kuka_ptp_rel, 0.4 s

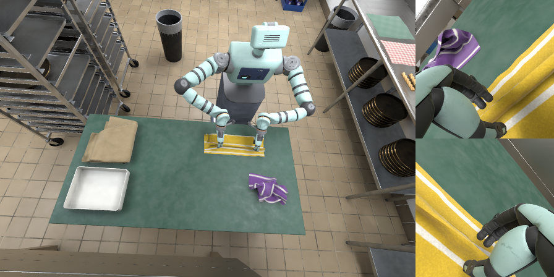R joints 88 70 -90 119 66 -76 112, 527 -213 37, -2 0 -100, 99 -11 -2, 30, tips 13 18 105, 18 60 105, 4 60 105. L joints 82 36 -72 101 71 -97 111, 547 18 37, -2 1 -100, -100 5 2, 30, tips 13 -17 105, 17 -60 105, 3 -60 106. Torso joints 183. Base. Camera 1022 -376 1147, -43 7 -90, 2 100 7

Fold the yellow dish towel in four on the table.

R: PTP_REL {A1 -1.63, A2 -0.85, A3 -0.45, A4 -0.91, A5 -2.11, A6 0.58, A7 0.98}
R: GRIP(19.9)
R: SET_thumb({thumb_x 0.1, thumb_y 1.2, thumb_z 0.6})
R: SET_index({index_x 0.0, index_y -1.3, index_z 0.0})
R: SET_middle({middle_x 0.0, middle_y -2.3, middle_z 0.0})
L: PTP_REL {A1 -0.82, A2 -0.24, A3 -1.58, A4 -0.78, A5 -2.19, A6 2.21, A7 -0.17}
L: GRIP(27.4)
L: SET_thumb({thumb_x -0.6, thumb_y -1.9, thumb_z 0.0})
L: SET_index({index_x 0.0, index_y 0.2, index_z -0.5})
L: SET_middle({middle_x 0.0, middle_y 0.7, middle_z 0.0})
